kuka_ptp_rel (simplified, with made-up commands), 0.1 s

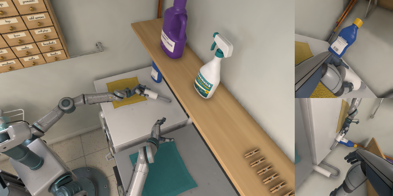R joints 129 81 81 101 -75 -53 -52, 617 -381 194, 84 -40 -37, 43 90 0, 93, tips 15 -10 122, 22 104 119, 4 105 123, -13 106 119, -28 102 98. L joints 98 9 74 46 -133 -15 151, 836 -55 62, 48 -85 -22, -87 -49 1, 40, tips 15 -13 123, 27 -65 123, 4 -72 123, -13 -66 119, -28 -62 108. Torso joints 571. Camera 200 -546 1056, 47 37 -80, 66 -75 5

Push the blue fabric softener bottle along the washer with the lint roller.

L: GRIP(23.0)
L: SET_middle({middle_x 0.8, middle_y 1.3, middle_z -1.0})
